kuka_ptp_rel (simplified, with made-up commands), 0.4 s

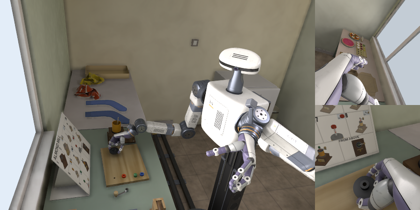R joints -2 12 12 103 11 -52 55, 557 -353 49, 47 39 -79, 64 -77 0, 35, tips 15 12 125, 15 81 126, 6 44 68, -10 40 60, -21 40 55. L joints 23 94 16 136 52 -98 147, 452 436 572, 92 -6 -39, -3 -100 7, 96, tips 15 12 123, 21 -106 124, 4 -106 125, -13 -107 122, -28 -104 102. Torso joints 831. Base. Camera 858 826 1040, -38 -79 -48, -92 40 8

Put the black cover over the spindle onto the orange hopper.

R: PTP_REL {A1 0.34, A2 0.27, A3 0.23, A4 1.61, A5 0.16, A6 -2.01, A7 0.17}
R: GRIP(20.2)
R: SET_middle({middle_x 0.0, middle_y 0.0, middle_z -3.2})
R: SET_ring({ring_x 0.0, ring_y 0.9, ring_z -1.4})
R: SET_little({little_x -0.6, little_y 1.4, little_z -2.6})
